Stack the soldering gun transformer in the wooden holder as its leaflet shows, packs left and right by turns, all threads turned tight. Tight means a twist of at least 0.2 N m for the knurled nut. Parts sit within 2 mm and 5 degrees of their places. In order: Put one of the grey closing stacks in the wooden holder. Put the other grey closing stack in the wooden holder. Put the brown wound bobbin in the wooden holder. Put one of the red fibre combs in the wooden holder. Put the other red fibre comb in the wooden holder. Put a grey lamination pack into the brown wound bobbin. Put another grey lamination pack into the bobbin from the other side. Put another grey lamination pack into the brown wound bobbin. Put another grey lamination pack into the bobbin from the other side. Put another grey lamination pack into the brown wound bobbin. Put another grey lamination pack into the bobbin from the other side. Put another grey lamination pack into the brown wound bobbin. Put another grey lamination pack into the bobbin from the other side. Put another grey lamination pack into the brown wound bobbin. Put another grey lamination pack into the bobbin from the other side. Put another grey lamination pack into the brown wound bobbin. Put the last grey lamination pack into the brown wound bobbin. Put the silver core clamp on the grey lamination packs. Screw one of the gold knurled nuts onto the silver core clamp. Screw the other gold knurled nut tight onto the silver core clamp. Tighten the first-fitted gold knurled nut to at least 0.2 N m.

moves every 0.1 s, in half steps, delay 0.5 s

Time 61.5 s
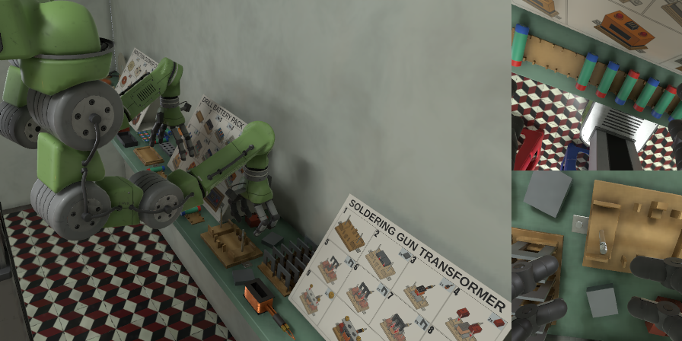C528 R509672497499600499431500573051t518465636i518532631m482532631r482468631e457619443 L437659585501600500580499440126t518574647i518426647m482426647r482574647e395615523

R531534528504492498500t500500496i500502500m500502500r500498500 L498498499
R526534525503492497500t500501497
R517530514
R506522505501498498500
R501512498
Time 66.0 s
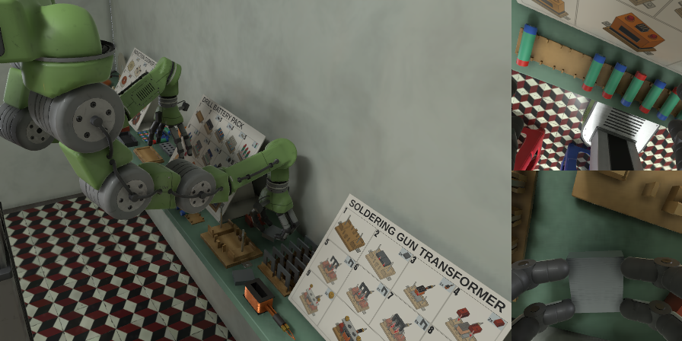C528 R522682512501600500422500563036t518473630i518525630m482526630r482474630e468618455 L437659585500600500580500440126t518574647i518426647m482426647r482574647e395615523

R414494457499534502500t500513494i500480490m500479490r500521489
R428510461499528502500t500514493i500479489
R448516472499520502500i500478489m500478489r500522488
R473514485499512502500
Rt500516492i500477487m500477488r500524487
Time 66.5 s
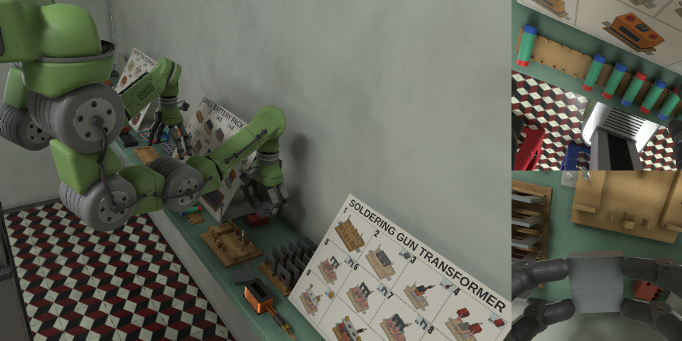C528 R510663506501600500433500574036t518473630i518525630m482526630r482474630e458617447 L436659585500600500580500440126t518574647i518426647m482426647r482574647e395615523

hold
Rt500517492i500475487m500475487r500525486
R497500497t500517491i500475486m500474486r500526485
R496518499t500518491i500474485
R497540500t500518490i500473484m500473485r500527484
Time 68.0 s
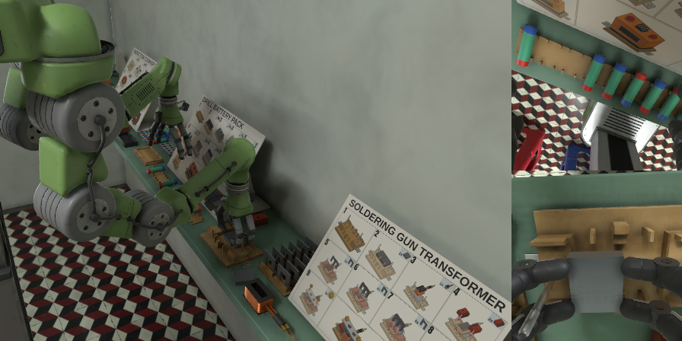C528 R495686500500600499448501585036t518473631i518525630m482526630r482474631e449631440 L437659585500600500580500440126t518574647i518426647m482426647r482574647e395615523

R498514499498500499500
R501512498
R500506497
R499500494
Ri500473484m500473485r500528483
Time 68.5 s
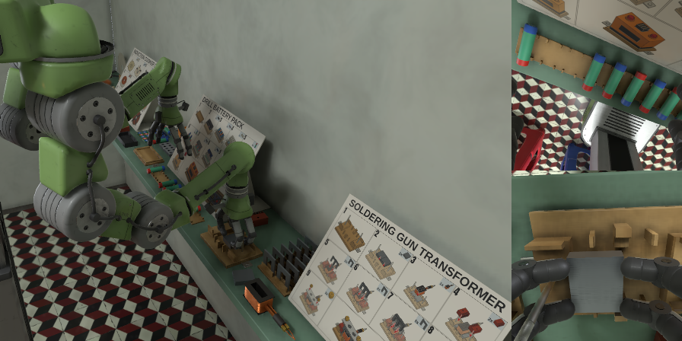C528 R495687500500600499448501586036t518473631i518525630m482526630r482474631e449632439 L436659585500600500580500440126t518574647i518426647m482426647r482574647e395615523

hold
hold
Rt500510495i500485493m500485494r500515493
Rt500499500i500499500m500499500r500501500
R500500497i500501500m500501500r500499500
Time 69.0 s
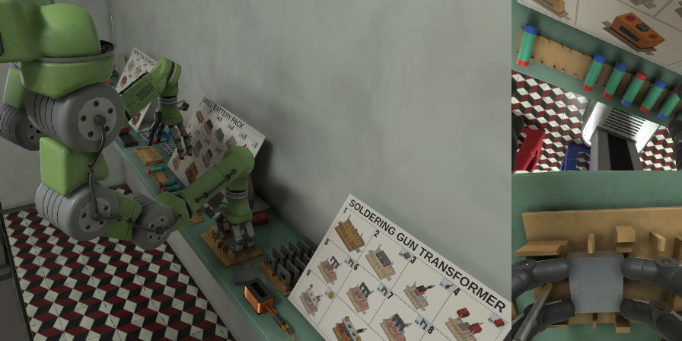C528 R495690500500600499448501585036t518473631i518526630m482526630r482474631e449632439 L436659585500600500580500440126t518574647i518426647m482426647r482574647e395615523

Rt500498500i500502500m500502500r500498500
R500498497t500496500i500503500m500503500r500496500
Ri500504500m500504500r500496500
hold
R498496499
R498474499i500501500
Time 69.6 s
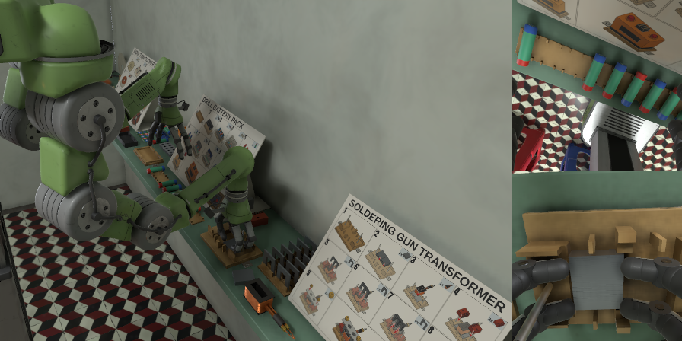C528 R495690500501600498448502585038t518472631i518526630m482526630r482474631e449632440 L436659585500600500580500440126t518574647i518426647m482426647r482574647e395615523

R500448497
R500424497
R494410495
R474416484
R452438470
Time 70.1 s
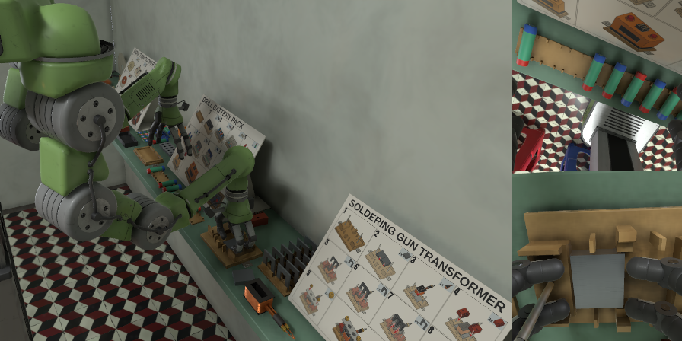C528 R496687500501600498448502586045t518469631i518530631m482530630r482470631e449632440 L436659585500600500580500440126t518574647i518426647m482426647r482574647e395615523

R434478460
R431516458t500501500
R452542470e470518462
R479552488
R495536496
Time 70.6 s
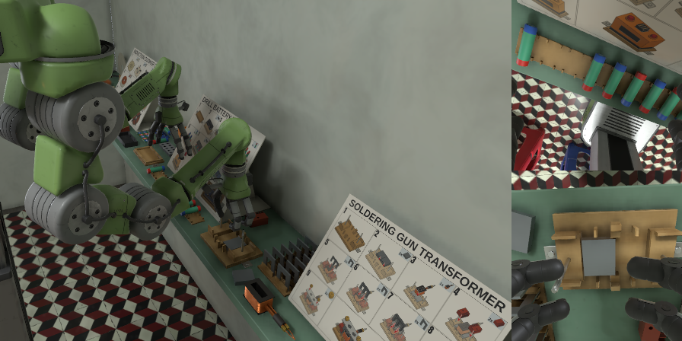C528 R491667497501600499448501586045t518469631i518530631m482530630r482470631e446625437 L436659585500600500580500440126t518574647i518426647m482426647r482574647e395615523

hold
hold
hold
hold
hold
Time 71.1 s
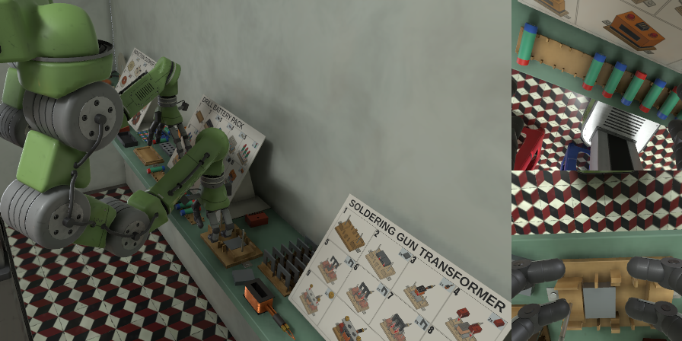C528 R481676491501600498448502585044t518470631i518530631m482530630r482470631e439629429 L436659585500600500580500440126t518574647i518426647m482426647r482574647e395615523

Rt500498502i500502502m500502502r500498502
Rt500490509i500511510m500511510r500489510
Rt500477515i500527516m500527516r500473516
Rt500463513i500532513m500532513r500468513
Rt500472507i500527506m500527506r500473506
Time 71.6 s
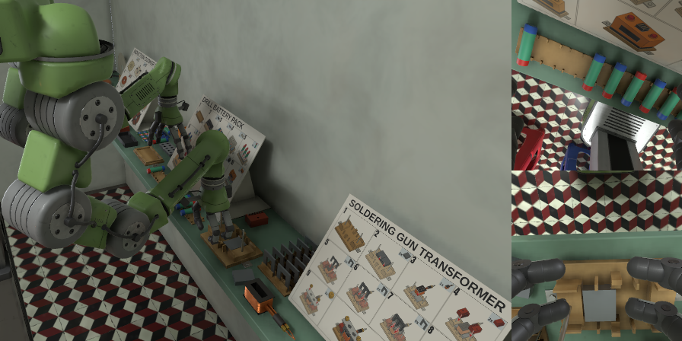C528 R481676491501600498448502586044t518470631i518530631m482530630r482470631e439629429 L436658585500600500580500440126t518574647i518426647m482426647r482574647e395615523

Rt500482501i500518501m500518501r500482501
Rt500492499r500491500
Rr500496500
Ri500501500r500499500
hold
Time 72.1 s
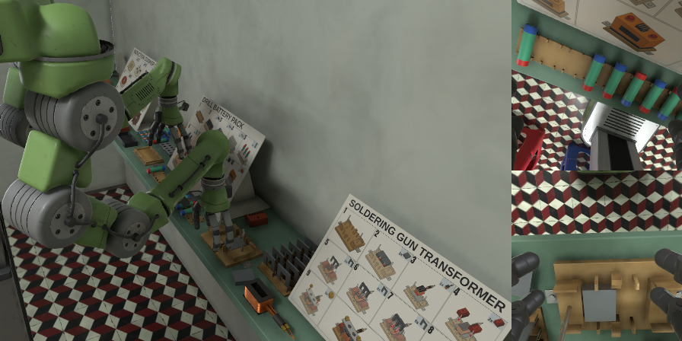C528 R481676491500600498448502586115t518434648i518564647m482565647r482435647e439629429 L436659585500600500580500440126t518574647i518426647m482426647r482574647e395615523

R500488497t500509500i500495500m500494500r500506500
R500470497500502500500t500512500i500489500m500489500r500512500
R505454491500516500500t500511499i500489499m500489499r500511499
R513442482500536500500t500508499i500490499m500490499r500509499
R522444474498552499500t500506500i500489500m500489500r500510499e506464499
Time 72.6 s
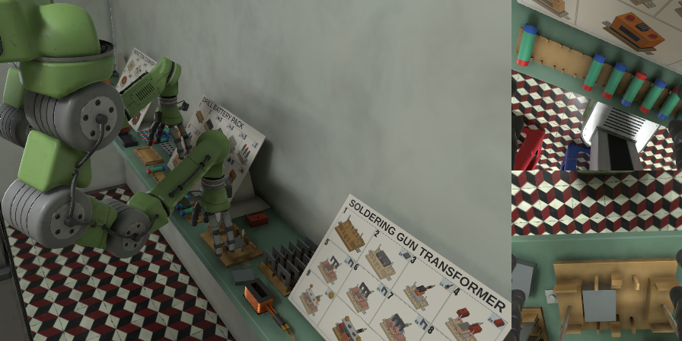C528 R481676491500600498448502586126t518426647i518574647m482574647r482426647e439629429 L436659585500600500580500440126t518574647i518426647m482426647r482574647e395615523

R526462469497562497500t500505500i500488500m500488500r500511500
R527478468497566497500t500505500i500488500m500488500r500511500
R525490466497568497500t500506500i500489500m500488500r500512500
R527494468497568497500t500507500i500488500m500489500r500512500
R527498468495566496500t500508500i500495500m500495500r500505500
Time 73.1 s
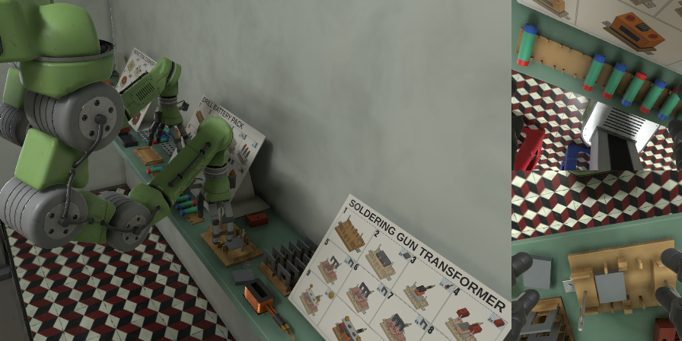C528 R483664488500600498470502595100t518442647i518558647m482558646r482442647e440623429 L436659585500600500580500440126t518574647i518426647m482426647r482574647e395615523

R527498468497566495500t500509500i500495500m500495500r500505500
R527500468497566495500t500509500
R527502468497566495500t500501500i500493499m500494499r500506499
R527504468498566493500t500513499i500477496m500477496r500524496
R527514468499566494500t500501500i500499500m500499500r500502500
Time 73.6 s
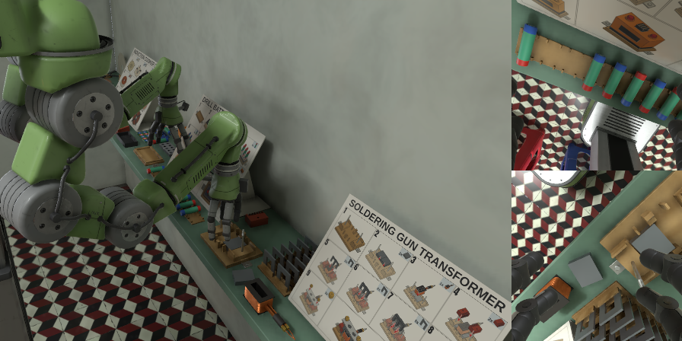C528 R491661479501600495533505594074t518451647i518541647m482541647r482458647e442623428 L436659585500600500580500440126t518574647i518426647m482426647r482574647e395614523

R527526468498568493500t500502500i500506501m500506501r500494501
R523544470498560493500
R518562476499548494500
R513566485498532496500r500498500
R506556492498516499500
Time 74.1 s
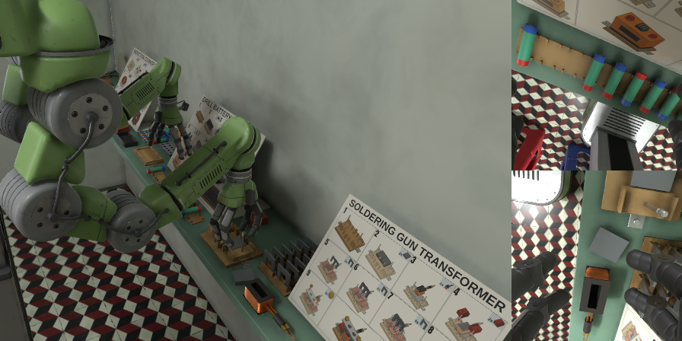C528 R499662471501600492582503557046t518464646i518527645m482527645r482473645e443625428 L436659585500600500580500440126t518574647i518426647m482426647r482574647e395614522

R500538497i500501500
R497516497501500498500
hold
hold
hold
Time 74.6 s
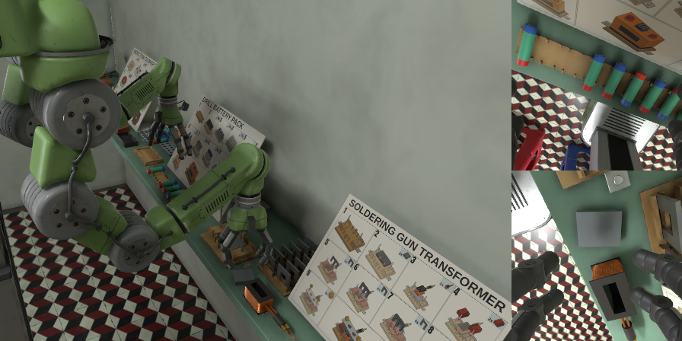C528 R504677466501599490598501521060t518462647i518538647m482538647r482462647e444637427 L437659585500600500580500440126t518574647i518426647m482426647r482574647e395614522

R493498505
R489500509
hold
hold
R498498499
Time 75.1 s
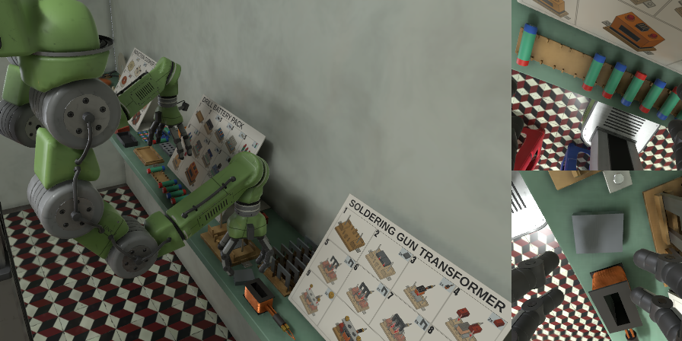C528 R503680466502600490598500521060t518462647i518538647m482538647r482462647e444639426 L436659585500600500580500440126t518574647i518426647m482426647r482574647e395614522

hold
R500502497
R504510498510496501500
R511522499518494500500
R510536498514496499500
R501546498507498498500
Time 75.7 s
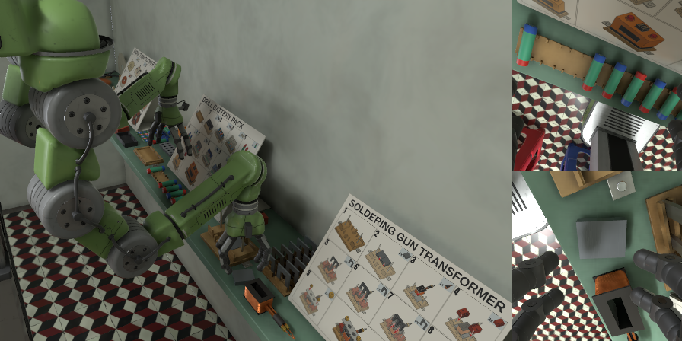C528 R502680467502600490598500521060t518462647i518538647m482538647r482462647e443639427 L436659585500600500580500440126t518574647i518426647m482426647r482574647e395614522

R498542499
R498532499t500503500i500497500m500497500r500503500
R498518499t500508500i500492500m500492500r500508500
Rt500503500i500495500m500495500r500505500
Rt500515497i500479495m500479495r500521495
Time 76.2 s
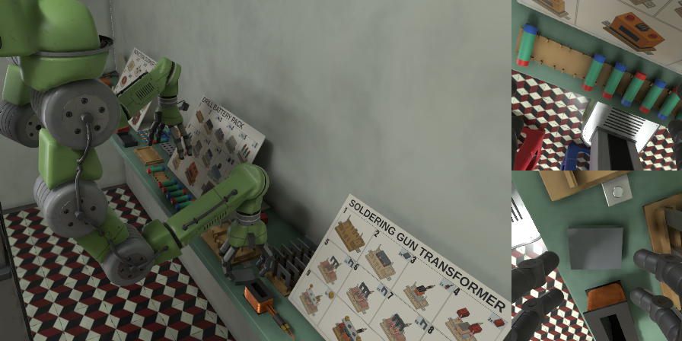C528 R504687468502600500597498524060t518462647i518538647m482538647r482462647e442643424 L436659585500600500580500440126t518574647i518426647m482426647r482574647e395614522

Rt500501500i500497500m500497500r500503500
Rt500507499i500491499m500493499r500507499
Rt500520494i500472491m500481493r500519493
Rt500532488i500457481m500464482r500537482
Rt500530489i500459482m500471486r500529486
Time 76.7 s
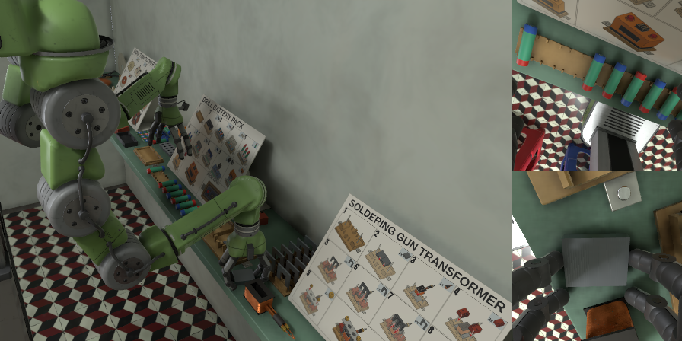C528 R504692468503600500597497524048t518468646i518532646m482529646r482471646e441644423 L436659585500600500580500440126t518574647i518426647m482426647r482574647e395614522

R498496499t500523492i500466487m500494498r500506498
R498488499t500516496i500476493m500504503r500496503
R500478500t500510498i500483496m500510505r500490505
R500470500t500508498i500487497m500513505r500487505
R498466499t500506499i500490498m500513504r500487504
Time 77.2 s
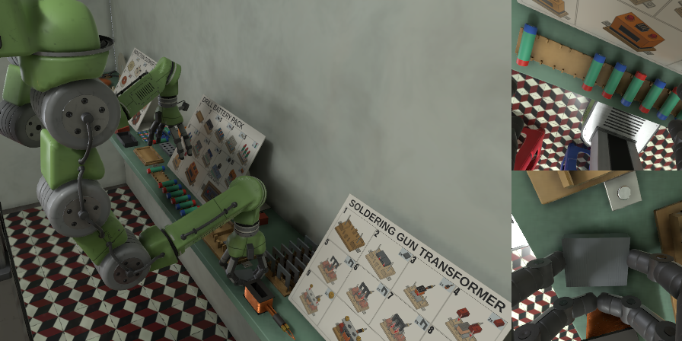C528 R504692468503600500597497524045t518470646i518531646m482505638r482495638e441644423 L436659585500600500580500440126t518574647i518426647m482426647r482574647e395614522

R498476499t500506499i500492498r500491502
Rt500510498i500487497m500501500r500499500
R500498497t500515496i500480495m500490497r500510497
Rt500520494i500473491m500484494r500517494
R498494499t500519495i500474492m500487495r500513495
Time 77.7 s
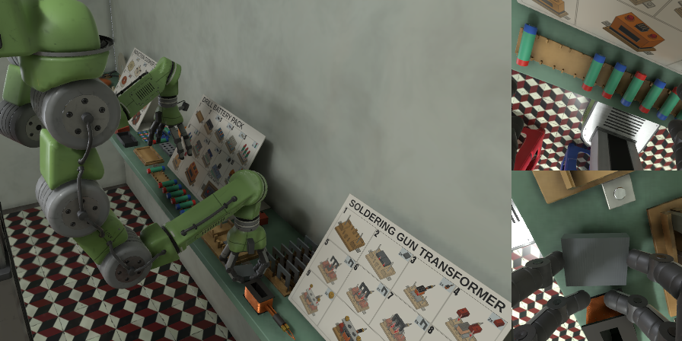C528 R504686468503600500597497524047t518468646i518531646m482518644r482482644e441643424 L436659585500600500580500440126t518574647i518426647m482426647r482574647e395614522

R498474499t500520495i500473492m500493498r500507498
R499454502t500516496i500478494m500502502r500497502
R502440510500498500500t500512498i500482497m500507504r500493504
R507436519500496500500t500510499i500486498m500510504r500490504
R513440532499494502500t500508499i500488498m500511503r500490503
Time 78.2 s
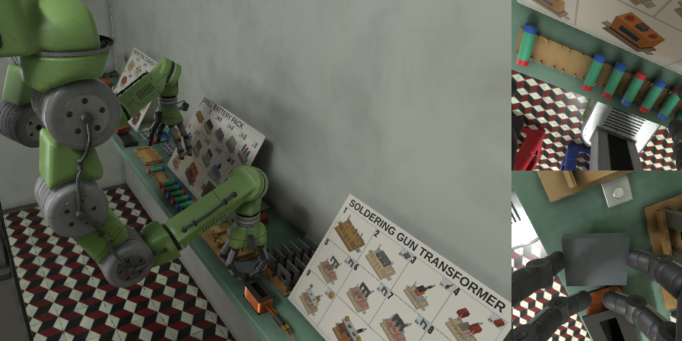C528 R504685468503600500597497524046t518469646i518531646m482508640r482493640e442642424 L437659585500600500580500440126t518574647i518426647m482426647r482574647e395614522

R518448541499490502500t500507499i500490498m500509502r500491502
R520460551500488500500t500506499i500492499m500507502r500493502
R522472558500488500500t500505498m500505501r500494501
R522482560498486499500t500506498i500491498m500502500r500498500
R524488562498486499500t500507498i500489497m500499499r500501499
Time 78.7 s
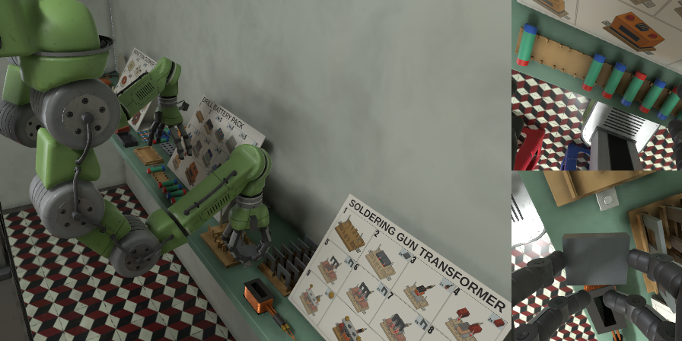C528 R506671472503600499596498527047t518469647i518532647m482516644r482484644e447636429 L436659585500600500580500440126t518574647i518426647m482426647r482574647e395614522

R524496562500486500500t500511498i500484496m500493498r500507498
R524500562501486498500t500516496i500477493m500487496r500513496
R524504562501486498500t500519495i500473492m500484495r500516495
R524508562501486498500t500517496i500476493m500491497r500509497
R522520558500488500500t500514497i500480495m500501501r500499501
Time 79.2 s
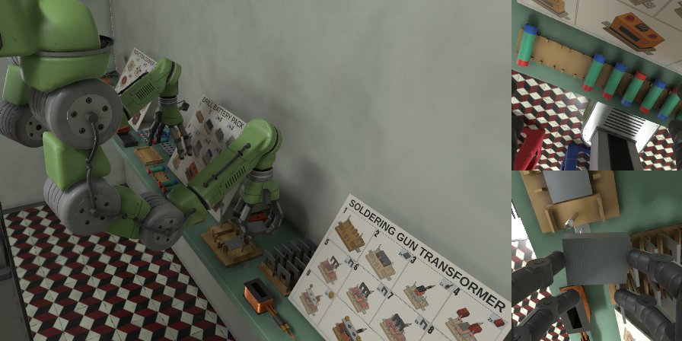C528 R512665488503600498592499539047t518468647i518532647m482523645r482477645e457630441 L437659585500600500580500440126t518574647i518426647m482426647r482574647e395614522

R520530551500490500500t500510497i500485496m500509503r500492503
R515544536501492498500t500508499i500488498m500511504r500489504
R509558521503494497500t500507499i500490498m500510503r500490503
R502566507t500506499i500491498m500507502r500492502 L498498496
R498564499i500492498m500505501
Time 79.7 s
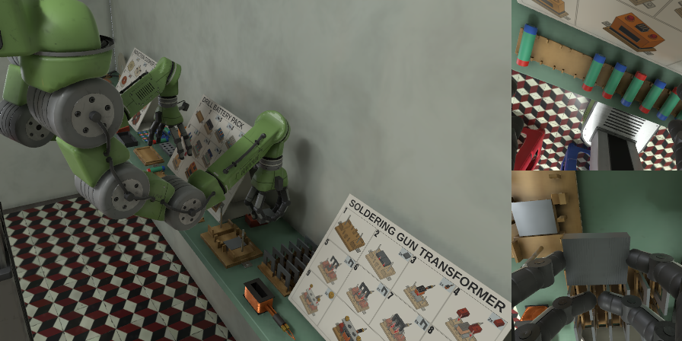C528 R519668505503600496587500550046t518469647i518531647m482508641r482491641e466626453 L436659585500600500580500440126t518574647i518426647m482426647r482574647e395614522

R498556496503500500500t500507498i500490498m500501500r500499500
R498544496t500510498i500486497m500496499r500504499
R500532497t500512497i500482496m500492498r500508498
R500524497t500510498i500485497m500494498r500506498
Rt500503499i500495499m500501500r500499500
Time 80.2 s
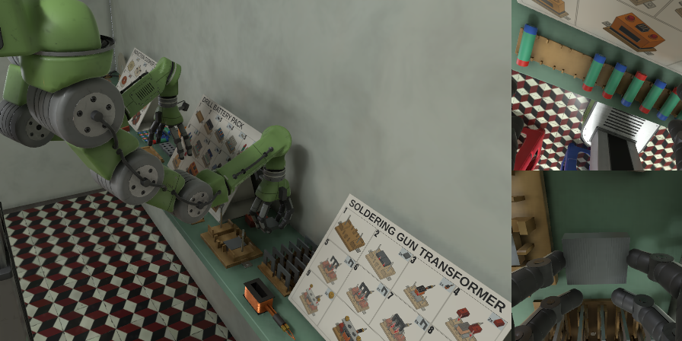C528 R521683511503600496584499554048t518468647i518532647m482522645r482478646e467627456 L436659585500600500580500440126t518574647i518426647m482426647r482574647e395614522

Rt500499500i500501500m500506501r500494501
R498500496t500499500i500502500m500507502r500493502
Rt500498500i500502500m500506501r500494501
Rt500498500i500503500m500505501r500495501
Rt500495500i500505500m500509501r500491501
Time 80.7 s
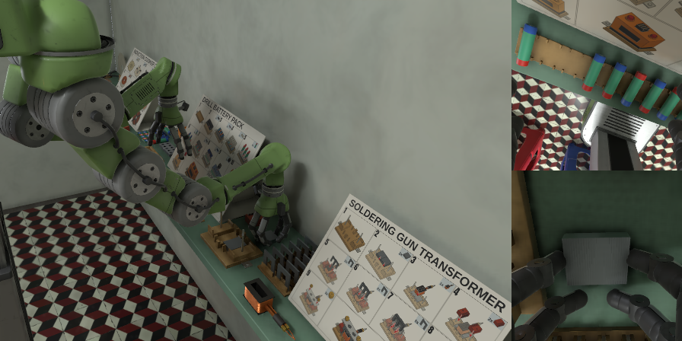C528 R521691511503600497584499554047t518468647i518532647m482516644r482484644e467628456 L436659585500600500580500440126t518574647i518426647m482426647r482574647e395614522

Rt500494500i500506500m500513501r500487501
Rt500497500i500503500m500512501r500488501
hold
R498494499m500504500r500496500
R497476497
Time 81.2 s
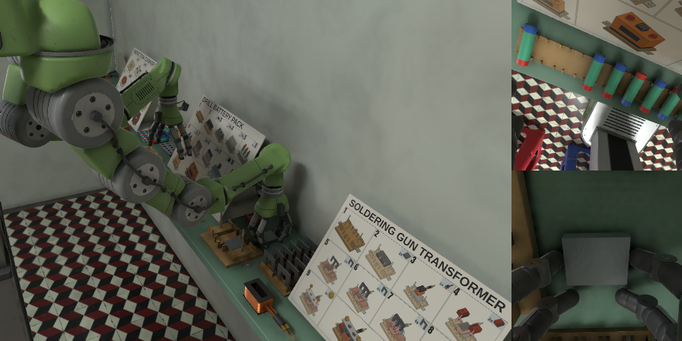C528 R521692511503600497584499554055t518465647i518536647m482526646r482474646e467628456 L436659585500600500580500440126t518574647i518426647m482426647r482574647e395614522

R497454497
R492428494
R488408490
R486400488
R485400490
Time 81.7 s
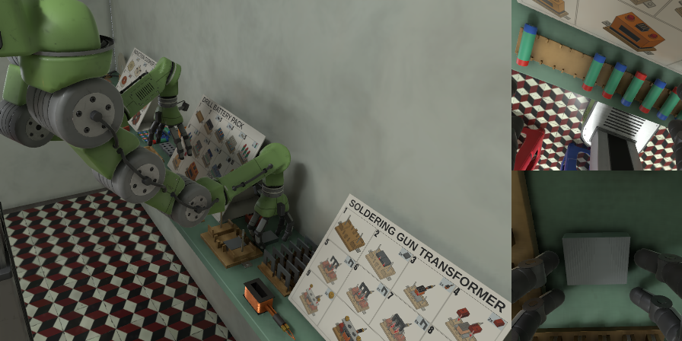C528 R521690511503600497584499554061t518461647i518539647m482538647r482462647e467628455 L436659585500600500580500440126t518574647i518426647m482426647r482574647e395614522

R486412491
R490432494
R494462495
Re502482501 Le502502501
hold
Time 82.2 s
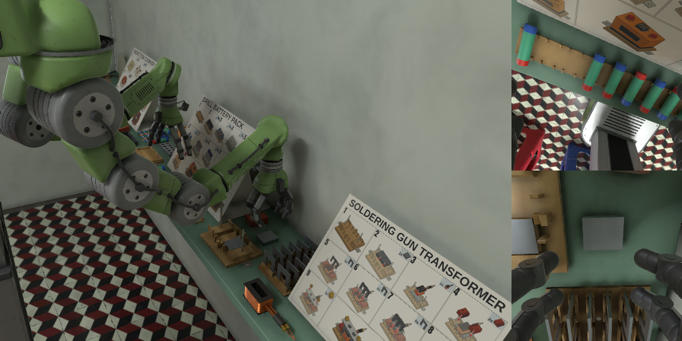C528 R518666509504600498584498554061t518461647i518539647m482538646r482462647e466626455 L436659585500600500580500440126t518574647i518426647m482426647r482574647e395614522

R500498497
hold
Rt500495501i500505501m500506501r500495501
Rt500483503i500516503m500517503r500483503
Rt500473501i500527501m500528501r500472501
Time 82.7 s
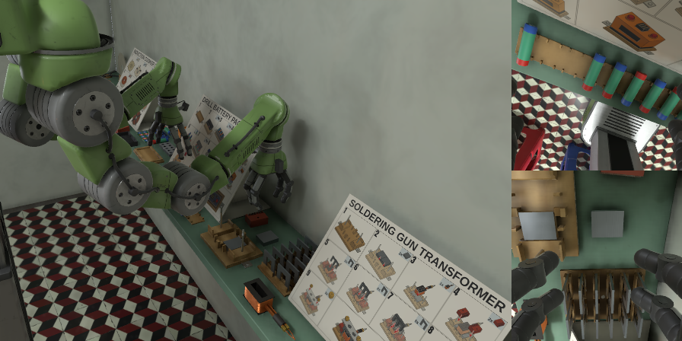C528 R517657509504600497584499554061t518461647i518539647m482538646r482462647e466621456 L436659585500600500580500440126t518574647i518426647m482426647r482574647e395614522

Rt500475499i500528498m500529499r500471499
Rt500482497i500520497r500480497
Rt500490498m500509498
Rr500497499
hold
R497500497500498500500t500506500i500497500m500498500r500503500
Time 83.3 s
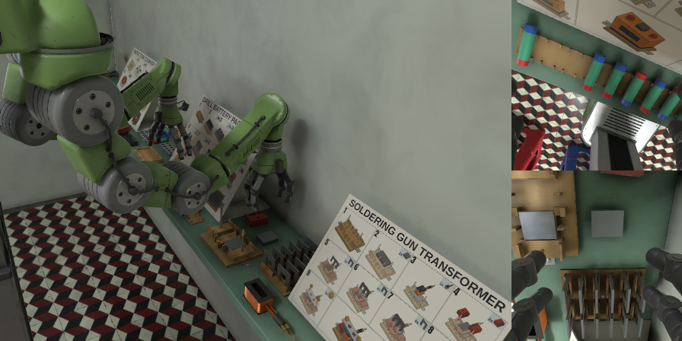C528 R517657509503600497584499554104t518440649i518560650m482560649r482440649e466621456 L436659585500600500580500440126t518574647i518426647m482426647r482574647e395614522

R498504499500490500500t500513500i500491500m500492500r500508500
R500510500500482500500i500488500m500489500r500511500
R502518501499470502500t500509499i500489499m500489499r500511499
R500524503500460503500t500506499i500490499m500490499r500511499
R502528504500454503500t500505500i500489500m500489500r500511500
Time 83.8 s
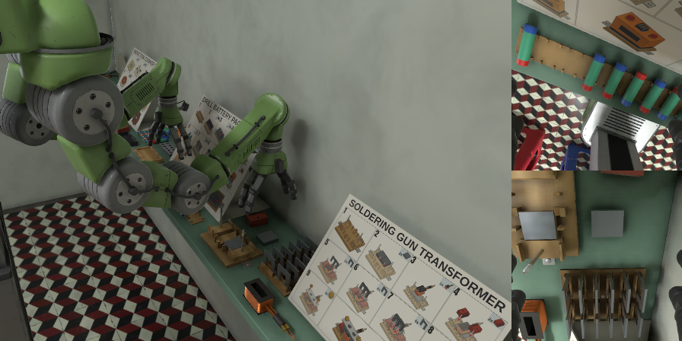C528 R517657509503600497584499554126t518426647i518574647m482573647r482426647e466621456 L436659585500600500580500440126t518574647i518426647m482426647r482574647e395614522

R502528504502450501500t500505500i500488500m500488500r500512500
R502530504502450501500t500505500i500487499m500488499r500513499
R500532503500450503500t500507500i500488495m500488495r500512495
R501530506499452502500t500508500i500488488m500488489r500513488
R501530506500452500500t500509499i500489486m500488486r500511486
